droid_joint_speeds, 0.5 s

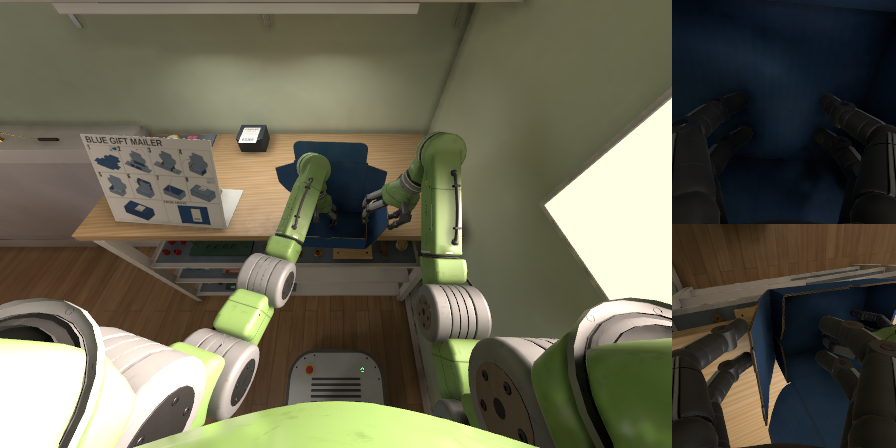R joints 2 -18 94 45 92 -159 -8, 492 -126 1010, 4 34 -94, 6 94 34, 64, tips 19 -40 147, 18 40 147, -18 40 147, -18 -38 146. L joints -16 12 53 40 48 -132 -26, 570 58 878, 1 0 -100, 0 100 0, 64, tips 18 40 147, 18 -40 147, -18 -40 147, -18 39 147. Torso joints 701. Base. Head 0 55. Camera 101 -1 1537, 57 0 -82, 0 -100 0

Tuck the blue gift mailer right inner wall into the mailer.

[0.59, 0.34, -0.14, -0.42, 0.22, -0.14, -0.46, 0.49, 0.000, 0.000, 0.000, 0.000, 0.000, 0.000, 0.000, 0.000, 0.000, 0.000, -0.005, 0.000, 0.00, 0.00, 0.00, 0.00, 0.00, 0.00, 0.00, 0.49, 0.000, 0.001, -0.002, 0.000, 0.000, 0.000, 0.000, 0.000, 0.000, 0.000, 0.000, 0.000, 0.000, 0.000, 0.000, 0.000, 0.00, 0.00]
